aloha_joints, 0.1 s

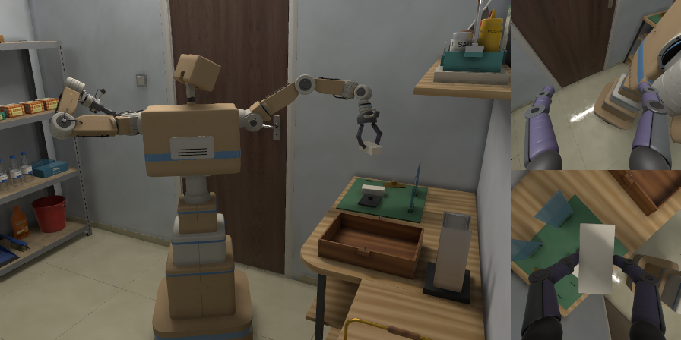R joints 8 129 -108 53 -28 65 -49, -170 -786 1066, -36 -8 -93, -20 98 -1, 46, tips 0 -31 146, 0 32 146. L joints 89 123 -33 126 -77 75 166, 166 369 1156, 36 -72 -59, -86 -50 7, 126, tips 0 75 146, 0 -74 147. Torso joints 440. Base. Camera -1852 -100 1554, 94 -9 -33, -10 -99 -1
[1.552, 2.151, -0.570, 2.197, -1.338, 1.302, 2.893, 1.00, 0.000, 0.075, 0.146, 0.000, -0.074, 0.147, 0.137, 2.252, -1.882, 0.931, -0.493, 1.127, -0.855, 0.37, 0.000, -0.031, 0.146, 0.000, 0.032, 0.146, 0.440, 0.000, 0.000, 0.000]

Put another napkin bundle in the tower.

[1.554, 2.150, -0.568, 2.199, -1.337, 1.302, 2.898, 1.00, 0.000, 0.075, 0.146, 0.000, -0.074, 0.147, 0.138, 2.249, -1.884, 0.926, -0.492, 1.130, -0.855, 0.25, 0.000, -0.023, 0.144, 0.000, 0.019, 0.144, 0.440, 0.001, -0.030, -0.058]
